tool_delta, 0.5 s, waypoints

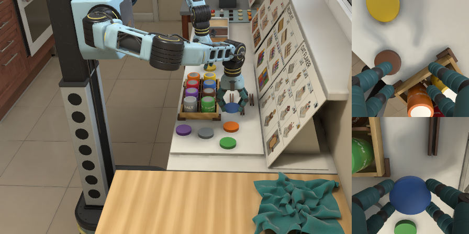R 162 829 1355, 0 100 0, 99 0 -10, 40, tips 18 -29 130, 19 28 131, -19 29 131, -19 -29 131. L 72 815 1702, 0 100 -1, 73 -1 -69, 47, tips 18 31 131, 19 -32 131, -19 -32 131, -19 32 131. Base. Camera 1673, -3 54 84, 100 5 0

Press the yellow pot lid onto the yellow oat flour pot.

R644434463501501500485t500512497i500480494m500480494r500521494 L607451537500501554501t500500500i500500500m500500500r500501500 B500500500
